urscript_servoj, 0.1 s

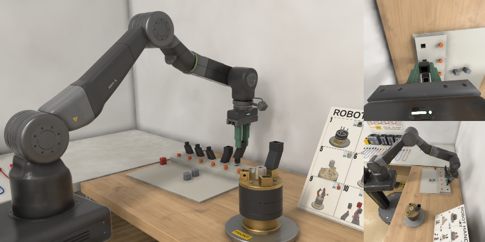R joints 6 63 46 3 72 -91, 737 -123 112, 0 5 -100, -100 9 0, 25. Torso joints 529. Base. Camera -394 -896 466, 72 67 -19, 67 -74 -4
servoj([0.1025, 1.0936, 0.7967, 0.0545, 1.2518, -1.5957])
rq_move(196)
set_torso([0.529])
set_base([0.000, 0.000, 0.0000])

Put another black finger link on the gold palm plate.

servoj([0.1173, 1.0281, 0.8173, 0.0457, 1.2940, -1.5884])
rq_move(254)
set_base([0.000, 0.000, -0.0002])
